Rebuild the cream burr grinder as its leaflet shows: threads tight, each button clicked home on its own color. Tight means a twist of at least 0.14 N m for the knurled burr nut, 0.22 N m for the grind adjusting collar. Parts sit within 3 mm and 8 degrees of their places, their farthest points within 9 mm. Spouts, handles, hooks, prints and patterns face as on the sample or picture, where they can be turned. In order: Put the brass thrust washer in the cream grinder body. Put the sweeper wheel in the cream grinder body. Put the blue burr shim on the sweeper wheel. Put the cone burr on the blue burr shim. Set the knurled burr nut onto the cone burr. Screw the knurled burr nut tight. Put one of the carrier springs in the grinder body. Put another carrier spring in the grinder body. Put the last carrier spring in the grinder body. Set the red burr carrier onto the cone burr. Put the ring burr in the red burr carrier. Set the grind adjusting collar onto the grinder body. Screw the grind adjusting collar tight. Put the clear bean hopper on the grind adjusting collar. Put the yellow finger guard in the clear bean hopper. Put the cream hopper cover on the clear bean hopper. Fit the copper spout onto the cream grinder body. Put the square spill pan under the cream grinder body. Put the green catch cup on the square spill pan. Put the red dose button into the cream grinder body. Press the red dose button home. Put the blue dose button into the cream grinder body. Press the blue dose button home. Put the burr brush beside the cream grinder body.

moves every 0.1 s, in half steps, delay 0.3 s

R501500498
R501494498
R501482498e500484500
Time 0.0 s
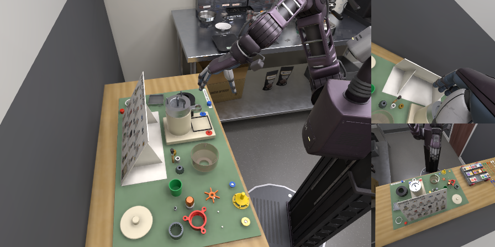C547 R523607385500600500402500518080t513490603i518589604m503590605r489590602l476588586e590562433

R501466498e500466500
R502452496e500454500
R502446496e501452498
R501446498e501454498
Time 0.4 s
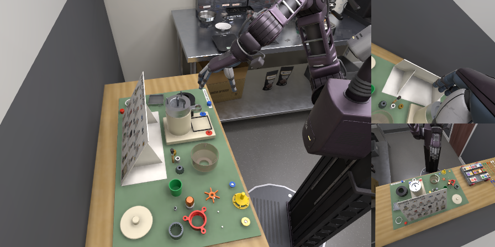C547 R523604385500600499402500518080t513490603i518589604m503590605r489590602l476588586e590559433

R501454498e500456500
R501458498e500456500
R501456498e500456500
R501454498e500456500
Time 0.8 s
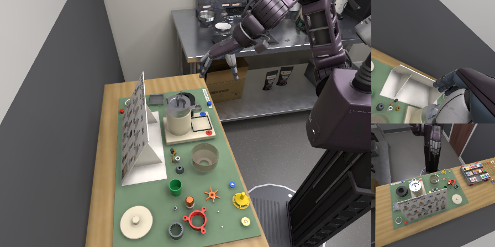C547 R523592385500600500402500518080t513490603i518589604m503590605r489590602l476588586e590549433

R502460496e500456500
R501472498e497458501
R501486498
hold
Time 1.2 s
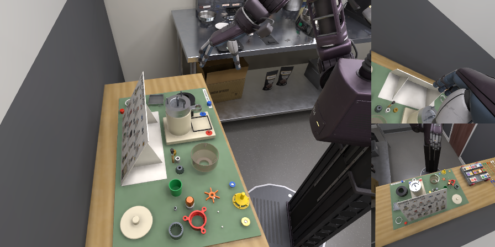C547 R523584385500600499402500518080t513490603i518589604m503590605r489590602l476588586e590541433

hold
hold
hold
B500499502
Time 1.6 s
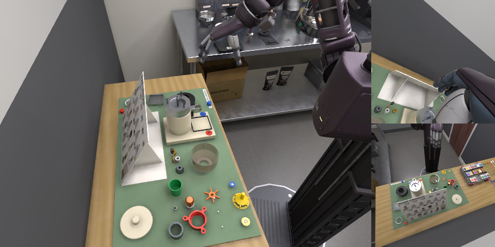C547 R523583385500600500402500518080t513490603i518589604m503590605r489590602l476588586e590537433

B497491513
B492477530
B488464546
B487459553
B488462550
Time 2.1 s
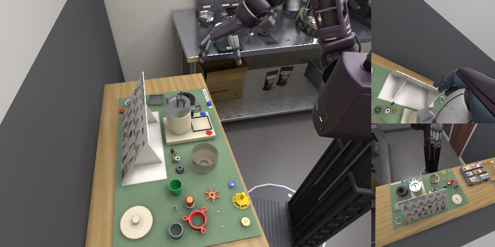C547 R523583383500600500401500516080t513490603i518589604m503590605r489590602l476588586e590537435

B491472536
B497487518
B507492514
B521487525
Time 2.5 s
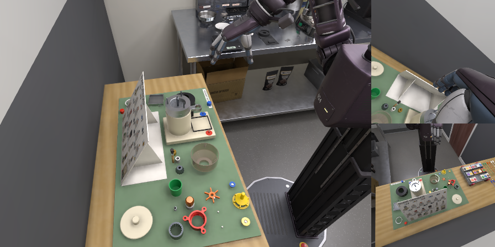C547 R532582385500600499400500502080t513490603i518589604m503590605r489590602l476588586e590537442

B533478542
B540473551
B539472551
B531477540
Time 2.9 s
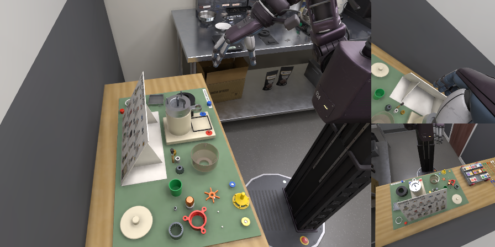C547 R529582379500600500400500495080t513490603i518589604m503590605r489590602l476588586e579538443

B517487523
hold
hold
hold
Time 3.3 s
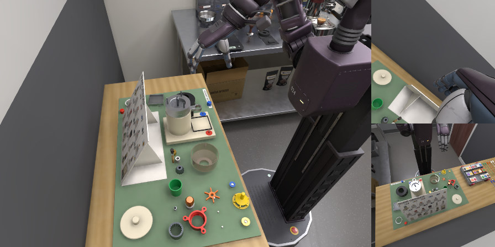C547 R513583377501600499402501482080t513490603i518589604m503590605r489590602l476588586e561537444

hold
hold
R494502499
hold
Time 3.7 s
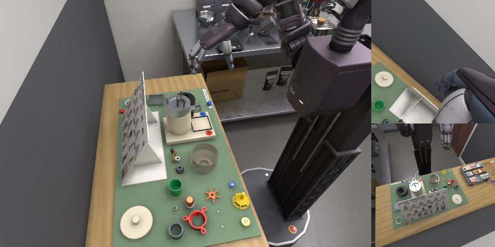C547 R517582375500600500402500482080t513490603i518589604m503590605r489590602l476588586e561537445

hold
hold
hold
R482510512497510497500
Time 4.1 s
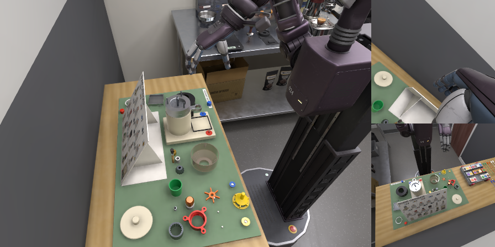C547 R515583376500600500402500482080t513490603i518589604m503590605r489590602l476588586e561537445

R463522526492520494500
R450530535489530491500
R450530535488532488500
R451528533488536488500
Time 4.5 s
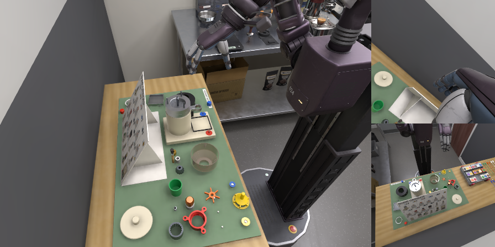C547 R513584377502600498401501486080t513490603i518589604m503590605r489590602l476588586e559538446

R456528531487536490500
R459526530487534490500e484512506
R460524528487534490500
R462522527487536490500
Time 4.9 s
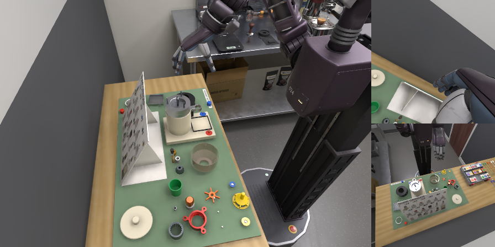C547 R503590384508599488401509509080t513490603i518589604m503590605r489590602l476588586e554542448

R465522526489536491500
R465522526489534489500
R465522526488534488500
R465522526487534490500
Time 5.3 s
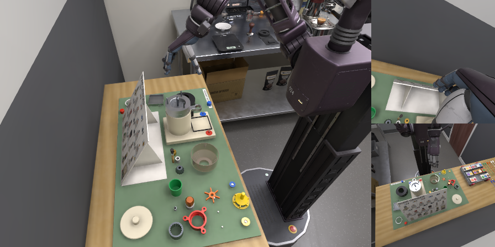C547 R495595390511597476407518531080t513490603i518589604m503590605r489590602l476588586e551545449

R465522526487534490500
R466520524487534490500
R466522524487536490500e481518498
R466522524487536490500e484518497
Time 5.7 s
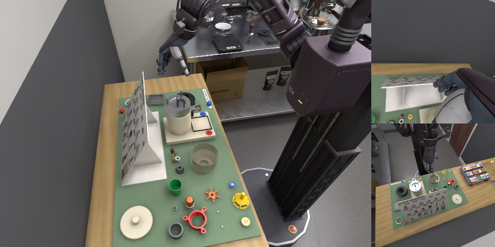C547 R487599395511593465418528550080t513490603i518589604m503590605r489590602l476588586e546549450

R467522525487536490500
R467522525488534488500
R465522526488534488500
R465524526487534490500
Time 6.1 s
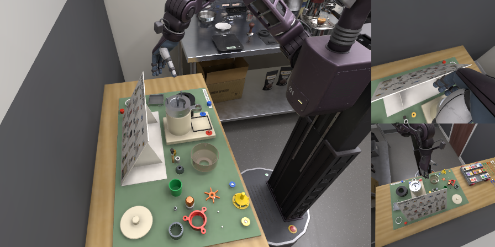C547 R479604401507588453438541567080t513490603i518589604m503590605r489590602l476588586e542553451

R462524527487536490500
R464528528487534490500
R462532527487534490500
R461538529489534491500
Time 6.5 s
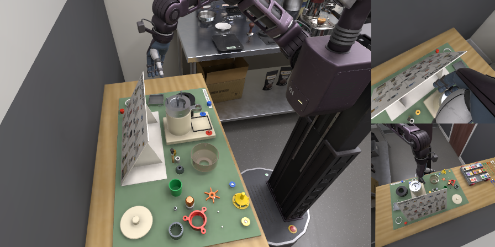C547 R471609407502583444459552575080t513490603i518589604m503590605r489590602l476588586e537559451

R464542528489532489500
R474540519491528492500
R485534509493520495500
R497520503496512498500
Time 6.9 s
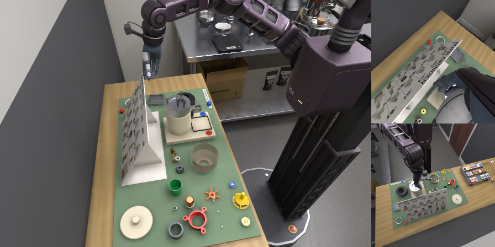C547 R463616412495578438479560577080t513490603i518589604m503590605r489590602l476588586e532568450

R500510500498504499500
hold
hold
hold
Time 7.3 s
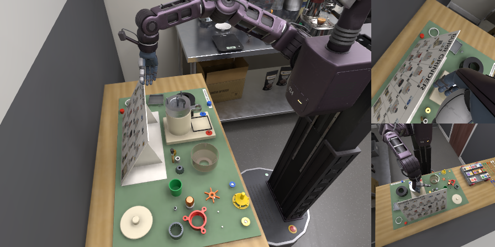C547 R460622415490576435491564576080t513490603i518589604m503590605r489590602l476588586e530572451

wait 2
R506498496
hold
R505496498
hold
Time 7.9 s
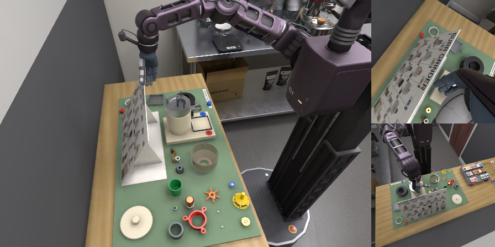C547 R460622414490575435491564576080t513490603i518589604m503590605r489590602l476588586e530572451

hold
hold
hold
Ri501500500r500493501l500499501
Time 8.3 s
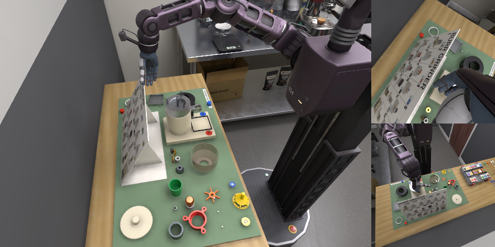C547 R460622414490575435491564576080t513490603i518589604m503590605r489590602l476588586e530571451

Rm501500500r500468497l501483506
Ri502500500m502500500r501447475l505456499
Rr502455458l506448476
Rr501477462l504465460
Rr501496479l501488469
Rr500499494l500501486
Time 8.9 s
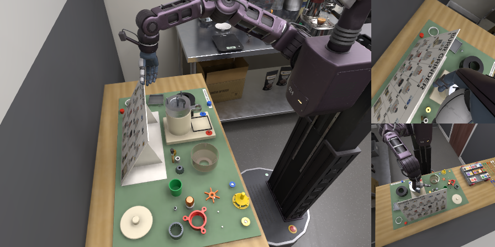C547 R460622414490575435491564576080t513490603i520589604m505590605r491538580l481544584e530571451

Rr500500498l500500495
R511506489501496503500t500511501i500486501m500488500r500500496l501500497
R526518474502488505500t500512501
R543528460503478508500t500514501i500487500m500488500e505494528
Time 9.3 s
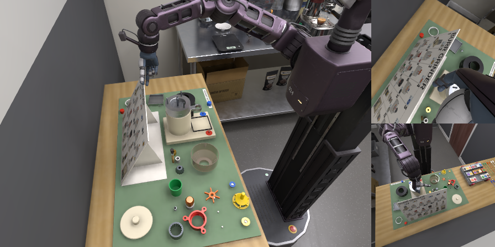C547 R460622414490575435491564576080t513489603i520589604m505590605r491533559l482533552e530571451

R554536449504470510500t500512500i500490500m500488500e505498530
R557538444505464513500t500506500i500495500m500489500e502504527
R557538444505462513500t500505500i500495500m500495500e498512521
R555538443505462513500t500504500i500498500m500499500e495516513
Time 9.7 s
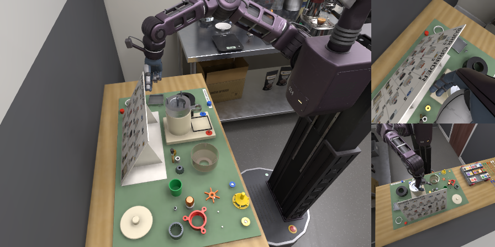C547 R469628406496577436474561575052t513507605i520570605m505572605r491533556l482533550e531570455

R553536447503462512500t501519497i499491499m500493498r500501498l500500498
R549532451503462512500t500505500i500497500m500496500r500501500l500500499
R548532453505462513500t500498500i500501500m500499500
R546532452505462513500m500503501r500500501l500500501
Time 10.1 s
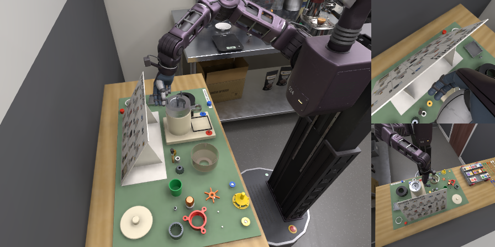C547 R478635396504579438453556568040t513514604i520566605m505567605r491534555l482533550e531572458

R546532454505462513500
R543530455505462513500
R542528457505462513500e498498475
R542528457505462513500
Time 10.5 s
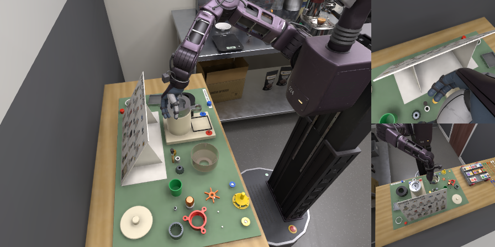C547 R488642387513582443431548554042t513512604i520567605m505567605r491534556l482533550e530573455

R545528456505462513500
R545528456505462513500
R542526457503462512500e492518479
R541528459503462514500e489526485
